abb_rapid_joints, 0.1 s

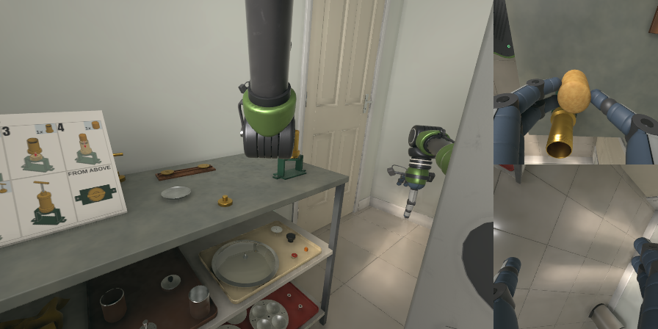R joints 30 0 95 3 -108 3, 445 -428 724, 39 -22 -89, 74 -51 45, 126, tips 0 -75 146, 12 74 147, -12 74 147. L joints -20 24 108 -25 -98 -151, 588 91 991, 0 1 -100, 93 36 1, 31, tips 0 24 145, 12 -24 146, -12 -24 146. Torso joints 598. Base. Camera -187 296 1093, 93 -19 -30, -20 -98 0
T_ROB_R: MoveAbsJ [30.4,-0.4,95.1,2.7,-107.8,3.4], vmax, fine, tool0;
T_ROB_R: g_MoveTo 126.1;
T_ROB_R: Set_thumb [0.0,-74.8,145.6];
T_ROB_R: Set_index [11.5,73.7,146.7];
T_ROB_R: Set_middle [-11.5,73.7,146.7];
T_ROB_L: MoveAbsJ [-19.5,23.9,108.3,-25.4,-98.5,-151.0], vmax, fine, tool0;
T_ROB_L: g_MoveTo 31.0;
T_ROB_L: Set_thumb [0.0,23.9,145.4];
T_ROB_L: Set_index [11.5,-24.2,146.1];
T_ROB_L: Set_middle [-11.5,-24.1,146.3];
Set_torso [598.3];
Set_base [0.0,0.0,0.0];

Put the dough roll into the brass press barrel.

T_ROB_R: Set_index [11.5,73.6,146.8];
T_ROB_R: Set_middle [-11.5,73.6,146.8];
T_ROB_L: MoveAbsJ [-26.4,32.3,100.5,-25.9,-99.8,-149.9], vmax, fine, tool0;
T_ROB_L: g_MoveTo 16.4;
T_ROB_L: Set_thumb [0.0,21.1,144.3];
T_ROB_L: Set_index [11.5,-21.9,145.5];
T_ROB_L: Set_middle [-11.5,-21.6,145.8];
Set_base [0.0,-0.1,0.0];
